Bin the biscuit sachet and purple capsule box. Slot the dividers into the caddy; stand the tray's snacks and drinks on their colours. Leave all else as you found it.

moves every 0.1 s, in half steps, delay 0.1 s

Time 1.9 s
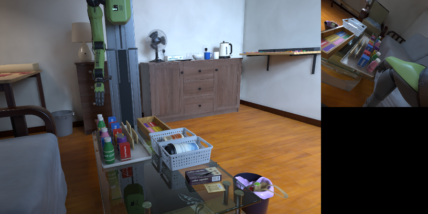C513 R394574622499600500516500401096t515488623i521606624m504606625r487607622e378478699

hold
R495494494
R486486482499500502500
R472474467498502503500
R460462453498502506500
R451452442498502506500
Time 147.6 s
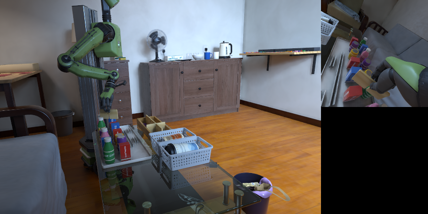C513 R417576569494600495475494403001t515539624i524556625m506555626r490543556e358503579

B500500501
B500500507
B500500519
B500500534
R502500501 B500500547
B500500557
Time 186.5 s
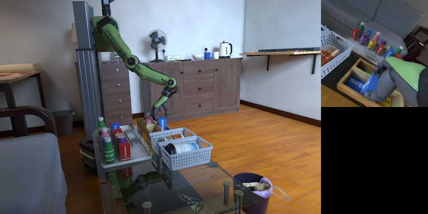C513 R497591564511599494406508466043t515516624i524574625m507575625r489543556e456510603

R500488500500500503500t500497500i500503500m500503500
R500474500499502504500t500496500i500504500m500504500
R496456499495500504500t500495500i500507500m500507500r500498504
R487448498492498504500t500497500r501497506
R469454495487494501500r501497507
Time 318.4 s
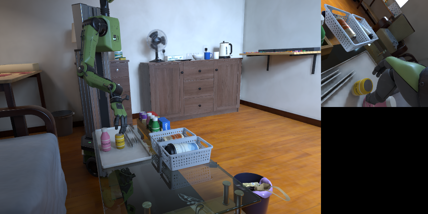C513 R441590519478597489553502415058t515510625i523583625m506583625r490540566e384519589

R499520502501500498500
R500526500
R500528500501498498500
R500526500501498498500
R500520503
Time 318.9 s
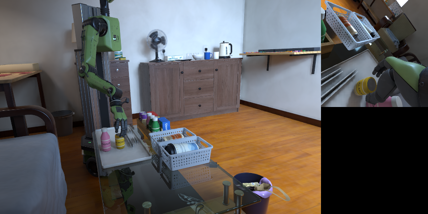C513 R441596519480597490554503416058t515510625i523583625m506583625r490540566e387519589

R502510501
hold
R500500500
hold
Rt500504500i500496500m500496500
Rt500505500i500495500m500495500
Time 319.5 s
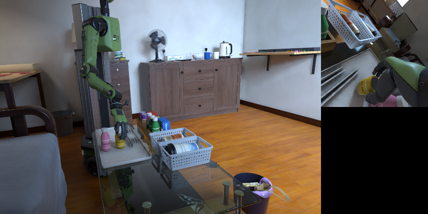C513 R441598519480598491554503416056t515511625i523582625m506582625r490540566e388519589

Ri500495500m500495500
Rt500504500i500495500m500495500
Rt500504500i500495500m500495500
Rt500504500i500495500m500495500
Rt500499500i500495500m500495500
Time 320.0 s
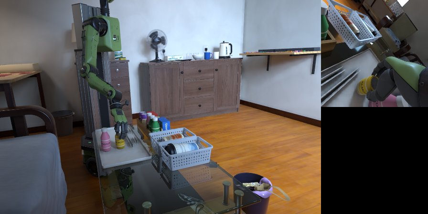C513 R441598519480598491554503416043t515516625i524574625m506575626r490540566e388519589

Rt500505499i500499500m500498499
Rt500512498i500497499m500497498r500500498
Rt501518497i499496499m500496498r500500497
R500498500t501515498i499494499m500494499
R500486500t501514498i499492499m500492498r500500497
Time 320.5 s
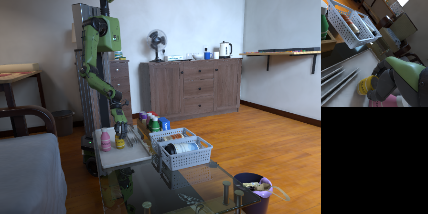C513 R441598519480598491554503416041t515519624i524574625m506575625r490540563e388519589

R502470501499500502500r500500497
R510450507498500503500
R519436514498496503500r500501497
R536432532498490503500
R553434546499482504500
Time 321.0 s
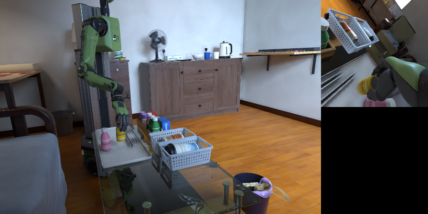C513 R445584522478597488557502418041t515518624i524573625m507574625r490541559e383519590

R564444559500478503500r500501498
R567452564500474503500
R568456567502474501500
R567458568502474501500r500501499
R564460572502472501500
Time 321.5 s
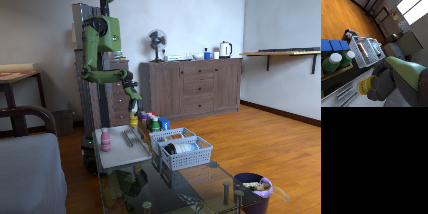C513 R463570539479596483574504433041t515518624i524573625m507574625r490542556e389523596

R563460573503472500500
R562458575503474500500
R561458576501472498500
R559462578501470498500
R557470578502470497500
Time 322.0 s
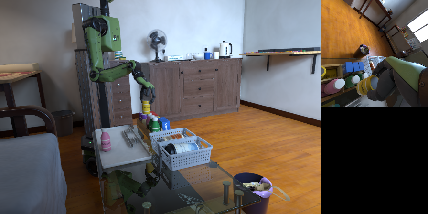C513 R480559559485597479590504456041t515518624i524573625m507574625r490543556e399527607

R555484580502470497500
R549502578504472498500
R540528561504478498500t502514497
R528550543501484498500
R515550523501492498500
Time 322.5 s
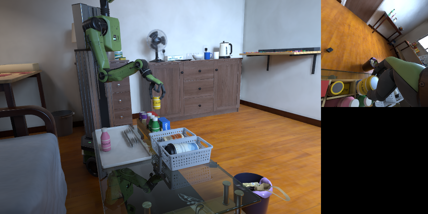C513 R491561575492597479597503476041t515518624i524573625m507574625r490543556e407528618

R506538509
R502520504
R500506503500500500500
hold
hold
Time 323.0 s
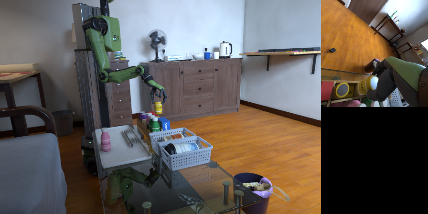C513 R493568577493598479598503479041t516518624i524573625m507574625r490543556e407529621

R498514499503504500500
R497530500504506498500
R497550500503504500500
R499564502
R500570500
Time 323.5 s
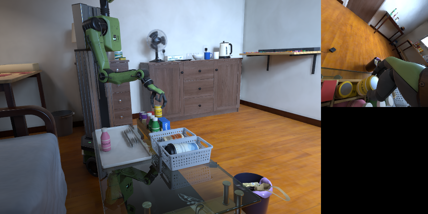C513 R492579577492598482597503476041t516518624i524573625m507574625r490543556e406529621

R500570500
R500564500
R502556501
R502542501
R499526502
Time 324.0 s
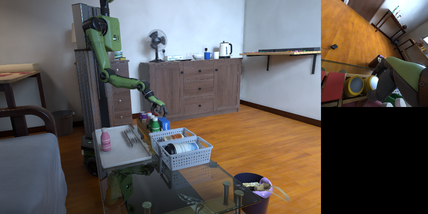C513 R492595577492598482597503476041t516518624i524573625m507574625r490543556e408528620

R499510502
R499504502500500500500
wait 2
Rt500507499i500496499m500496499
R499506502t500499500i500499500m500499500
R499504502t500498500i500502500m500501500
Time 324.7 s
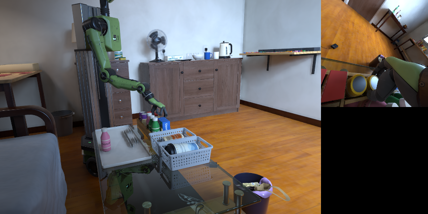C513 R493596577493598482597503476041t516518624i524574625m507574625r490543556e409528620

R497500500t500497500i500503500m500503500
R497488500t500496500i500504500m500504500
R499472502t500495500
R502446501498500499500i500503500m500503500r500500501
R498428499t500499501r500498505
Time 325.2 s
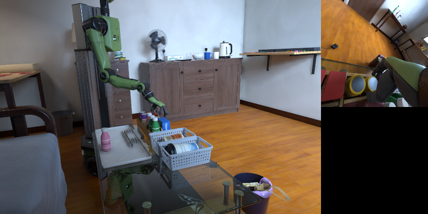C513 R492592577493598482597503476050t515513624i524578626m507579625r490543556e407529621

R489426487500506500500r500497506
R478434472503514500500r500498507
R465454452504524501500r500499505
R455476440506532499500
R447492434506536499500r500500502
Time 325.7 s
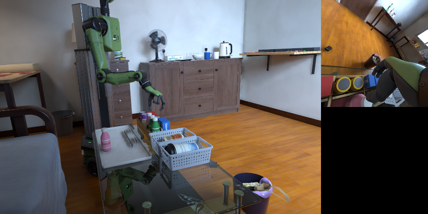C513 R487576570491598484593503463052t515513625i524580626m507580625r490540565e401529615

R443500432506538499500
R443502432503536500500
R442504433503536500500
R441504435503536500500
R443502436503536500500
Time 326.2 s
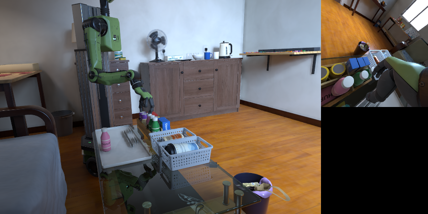C513 R473576554488599491577504436052t515513625i524580626m507580625r490540566e393527605

R442502438501538498500
R440502439501538498500
R439502441501536498500
R440502444498536499500
R438502445498536499500
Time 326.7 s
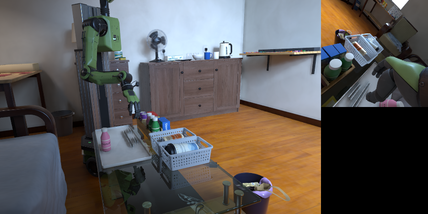C513 R457577538488599498550504414052t515513625i524580626m507580625r490540566e385523595

R440502446498536499500
R439502448498536499500
R438502450497536498500
R438500452497538498500
R440500454497536498500
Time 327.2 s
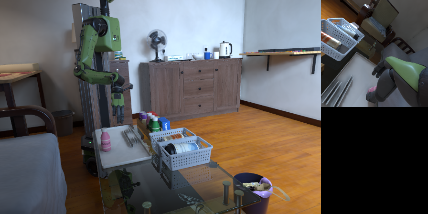C513 R440578524489599500518502402052t515513625i524580626m507580625r490540566e378518588

R442500458494534498500
R445500463496532499500
R458498472496524499500
R474498481496516499500
R484498491
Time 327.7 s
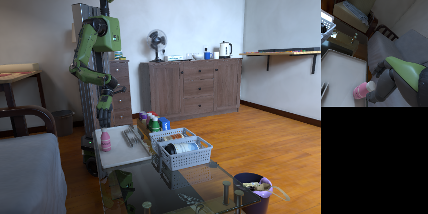C513 R425578513492600500486499401052t515513625i524580626m507580625r490540566e374513583

hold
R500500500500500500500
hold
hold
R500510503t500504500i500496500m500496500
R500520503501498498500t500505500i500495500m500495500
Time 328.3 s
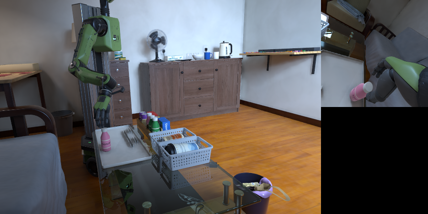C513 R424578512492600499484498401052t515513625i524580626m507580625r490540566e374513583

R500526500502498497500t500501500i500499500m500499500
R500526500t500505499i499497499m500498499r500500499
R500522500501500498500t500502500i500499500m500499500r501500500
R500518500501500498500t500505500i500497500m500497500
R500512500t500509498i500495499m499495499r500501498
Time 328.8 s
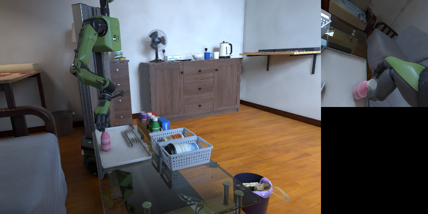C513 R424585513494600501485500401042t516519624i524575625m507576625r490540566e376515584

Rt499499500i500501500m499500500r499500500
R499500502498500499500i500502500m500501500
hold
Rt500498500r500500501
Rt500505500i500497500m500496500
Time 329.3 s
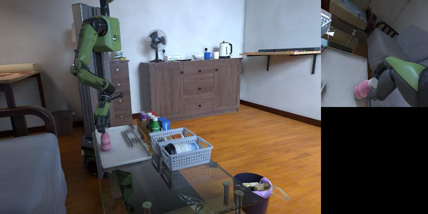C513 R424586513495600501485501401041t515519624i524575625m506575625r490540566e376515584

Ri500496500
Rt500505500i500496500m500496500
Rt500504500i500496500m500496500
Rt500504500i500496500m500496500
Rt500504500i500496500m500496500
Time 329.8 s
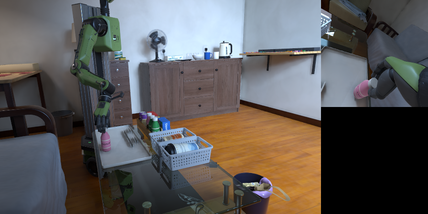C513 R424586513495600501485501401029t515525624i524569625m506569625r490540566e376515584

Rt500504500i500496500m500496500
Rt500499500i500496500m500501500
Ri500496500m500501500
Rt500505499i499500500m500498500
Rt501511498i499499499m500495499r500500498
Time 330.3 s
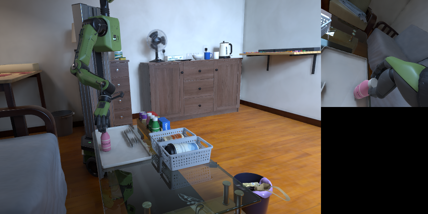C513 R424586513495600501485501401026t515525625i524565625m506568625r490540566e376515584

R500500500t501510498m500496499r500500497
R500498500i500497499
R503486500499500502500i500496499m500496498r500500497
R506470502499500504500m500495498r500500497
R514450508498498506500t500508498
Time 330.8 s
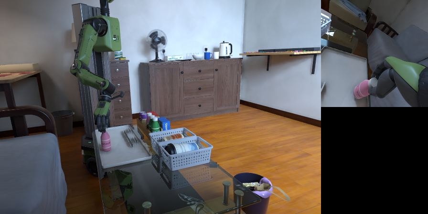C513 R424585513494600501485500401024t515528624i524566625m506567625r490540563e376515584

R523434517497494508500r500501497
R540434534500484507500t500510497i499496499
R554444552502472507500t501511497i499495499m500494498r500501497
R560458561504466505500r500501497
R559468565503466502500
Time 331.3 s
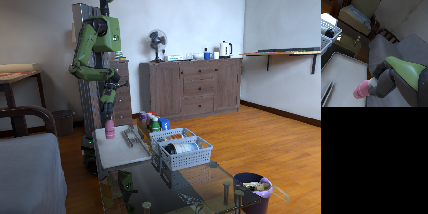C513 R434568521488599499501499400023t515528624i524566625m507567625r490541558e375515585

R559476568504466501500r500501498
R557478568504464501500
R557476571503464500500
R553476573504464498500
R552476575504466498500
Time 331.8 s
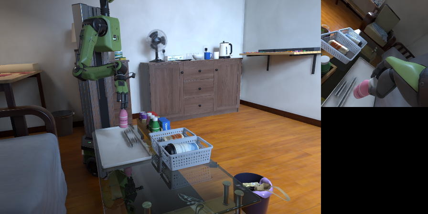C513 R447562538488599499531503405023t515528624i524566625m507567625r490543556e377519590

R551476577504466498500
R549474578502464497500
R547474579502464497500
R543474581502464497500
R543474581501464496500
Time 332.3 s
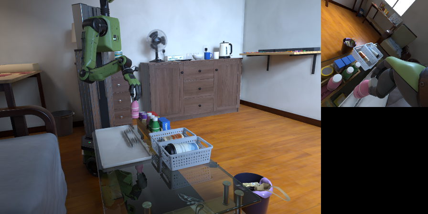C513 R461555558490599497561503420023t515528624i524566625m507567625r490543555e382525601

R541478582501464496500
R539484583501466496500
R533500574501470496500
R527518562501476496500
R516530539501484498500t499510498r500501500
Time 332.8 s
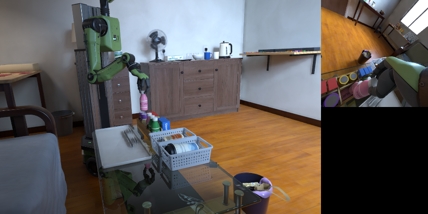C513 R472551580496600495584500446023t515528624i524566625m507567625r490543555e390531620

R509532519
R505520506501498498500
hold
hold
hold
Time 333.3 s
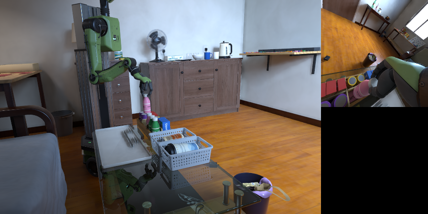C513 R474557584497600495587500451023t514528624i524566625m507567625r490543555e389531623

R498516499500498503500t501511497
R498534499499496504500
R498552499499496502500
R500564500
R500570500500498500500
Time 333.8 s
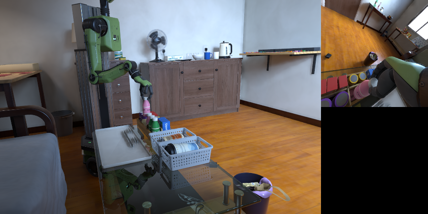C513 R474563584496600495588501453023t514528624i524566625m507567625r490543555e388531624

R500568500
R499564502500498500500
R499556502
R500540500
R500524500
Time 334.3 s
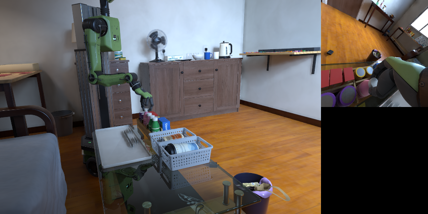C513 R474583584495600495589502454023t515528624i524566625m507567625r490543555e387531626

R500510500
hold
hold
R498506499t501505499i500498500m500497499
Rt500501500i500500501m500500501
R500504500t500499500i500502500m500502500
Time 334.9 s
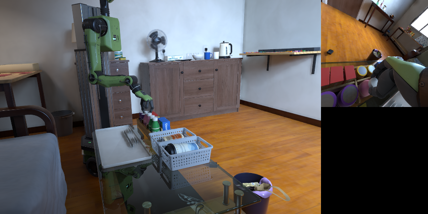C513 R474585584496600495589501454024t514527624i524566625m507566625r490543555e387531626

R500498500t500498500i500503500m500503500
R500486500t500497500i500504500m500504500
R500472500t500492500i500508500m500507500r500499502
R501450498498500499500t500485500i500515500m500515500r500499505
R504428498t501478500i500522500m500521500r500499505
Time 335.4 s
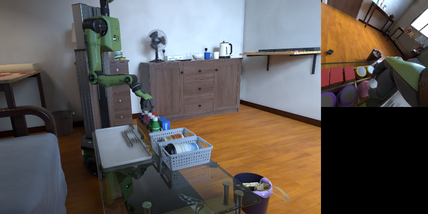C513 R474581584496600495589501454037t514521625i524573626m507574625r490543557e387531626

R503410500498500499500t501475500i500525500m500525500r500499505
R500400500497500498500t501477498i500519499m500522499r500499505
R499402502m500514499r500499504
R499412502498500499500i500506499r500499503
R497434500498500499500i500504499
